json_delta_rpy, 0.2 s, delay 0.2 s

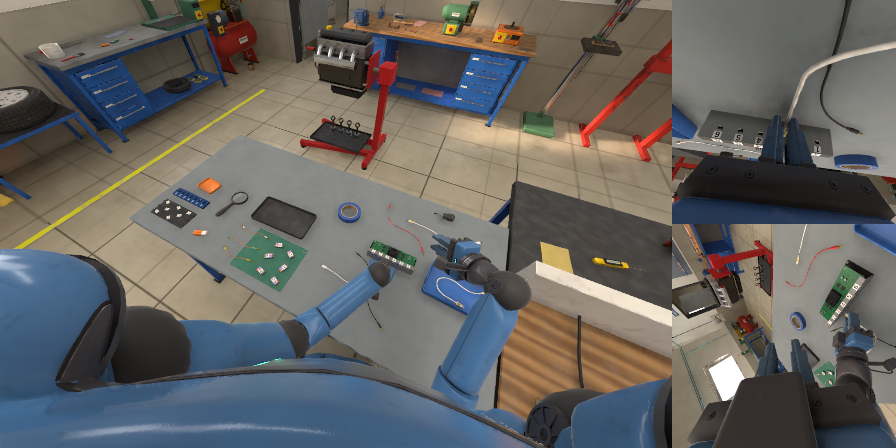R 481 -223 317, 78 32 -55, -55 -7 -83, 22. L 520 -111 31, 54 -18 -82, 31 95 0, 10. Base. Camera 102 12 873, 58 10 -81, 16 -99 0

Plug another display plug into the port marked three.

{"left": {"position": {"x": 2.9, "y": -2.2, "z": -0.6}, "grip": 0.00}}
